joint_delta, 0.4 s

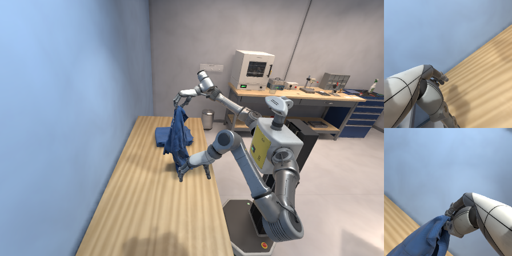R joints 94 61 -43 98 -116 82 -134, 662 -122 512, 41 8 -91, 89 17 42, 0, tips 19 52 131, 25 68 136, 6 63 134, -11 61 132. L joints 59 75 -18 123 78 -101 54, 580 345 396, 0 0 -100, -100 0 0, 104, tips 9 10 133, 25 -112 135, 7 -113 135, -11 -113 131. Torso joints 682. Base. Camera 666 902 963, -8 -86 -50, -100 5 7

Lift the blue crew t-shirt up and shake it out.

R497501498505498497504500t502522488i497481492m500493497r500500500 L493501500504497504501500 T539 B500500500
